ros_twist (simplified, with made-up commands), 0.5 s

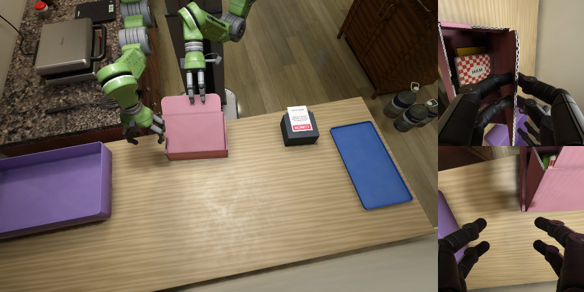R 623 -144 193, 8 0 -100, 2 100 0, 65, tips 19 -41 147, 18 40 147, -18 41 147, -18 -40 146. L 505 29 225, 77 -1 -64, 64 0 77, 0, tips 19 9 145, 18 -3 144, -18 -3 144, -18 9 146. Base. Camera 1013 109 897, -43 -2 -90, 4 100 -4

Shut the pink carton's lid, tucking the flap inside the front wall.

right_twist: {linear: {x: 0.031, y: 0.180, z: -0.093}, angular: {x: 0.00, y: 0.15, z: 0.01}}
right_gripper: {position: 0.066}
right_thumb: {thumb_x: 0.000, thumb_y: 0.000, thumb_z: 0.000}
right_index: {index_x: 0.000, index_y: 0.000, index_z: 0.000}
right_middle: {middle_x: 0.000, middle_y: 0.000, middle_z: 0.000}
right_ring: {ring_x: 0.000, ring_y: 0.000, ring_z: 0.000}
left_twist: {linear: {x: 0.000, y: 0.002, z: 0.000}, angular: {x: 0.00, y: 0.00, z: 0.00}}
left_gripper: {position: 0.000}
left_thumb: {thumb_x: 0.000, thumb_y: 0.000, thumb_z: 0.000}
left_index: {index_x: 0.000, index_y: 0.000, index_z: 0.000}
left_middle: {middle_x: 0.000, middle_y: 0.000, middle_z: 0.000}
left_ring: {ring_x: 0.000, ring_y: 0.000, ring_z: 0.000}
cmd_vel: {linear: {x: 0.000, y: 0.000}, angular: {z: 0.000}}
